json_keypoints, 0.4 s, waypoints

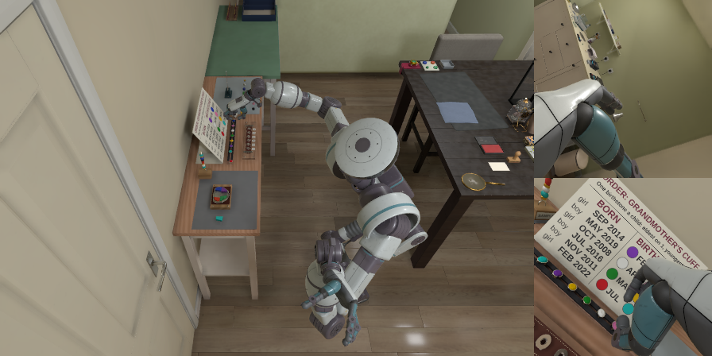R 558 -779 88, 13 -12 -98, 99 -7 14, 15, tips 24 33 133, 26 83 135, 9 54 93. L 523 554 419, 77 62 17, 61 -79 11, 119, tips 21 13 152, 30 -130 154, 6 -130 154. Base. Camera 768 845 1434, -16 -63 -76, -97 25 -1
{"right": {"points": [542.0, -764.6, 206.4, 540.7, -778.0, 85.9, 575.2, -780.5, 90.9], "thumb": [23.9, 33.1, 133.1], "index": [25.6, 82.6, 135.4], "middle": [8.7, 54.3, 92.8]}, "left": {"points": [430.6, 479.6, 397.9, 565.0, 499.0, 426.1, 480.6, 608.3, 411.0], "thumb": [21.4, 13.5, 151.9], "index": [29.9, -129.6, 153.6], "middle": [5.8, -130.1, 154.5]}, "base": [0.0, 0.0, 0.000]}

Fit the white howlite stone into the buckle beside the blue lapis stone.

{"right": {"points": [531.4, -844.8, 195.1, 521.7, -841.4, 74.2, 552.7, -858.6, 76.5], "index": [25.3, 82.6, 135.3], "middle": [8.7, 54.4, 93.0]}, "left": {"points": [430.5, 479.2, 398.1, 564.9, 498.5, 426.3, 480.5, 607.9, 411.2]}, "base": [0.1, 0.1, 0.000]}
